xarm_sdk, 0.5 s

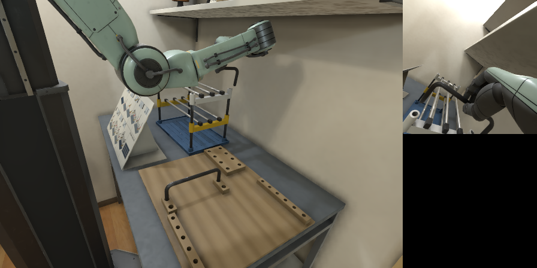R 39 628 393, -51 27 -82, -71 40 58, 8, tips 19 42 148, 31 69 150, 9 69 150, -13 52 67. Base. Camera 543 -35 524, -58 67 -46, 74 67 5
arm.set_servo_cartesian([38.7, 627.9, 392.5, 144.8, -0.9, -118.7])
arm.set_gripper_position(57)
arm.move_thumb(19.5, 42.3, 148.4)
arm.move_index(31.1, 69.1, 149.7)
arm.move_middle(8.7, 69.1, 149.8)
arm.move_ring(-13.4, 52.0, 67.3)
base.move(0.0, 0.0, 0.0)

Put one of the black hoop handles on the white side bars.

arm.set_servo_cartesian([17.7, 640.9, 378.2, 150.8, 1.4, -106.0])
arm.set_gripper_position(0)
arm.move_thumb(21.2, 58.4, 143.3)
arm.move_index(29.5, 60.8, 146.8)
arm.move_middle(7.4, 61.6, 146.9)
arm.move_ring(-13.4, 52.1, 67.3)
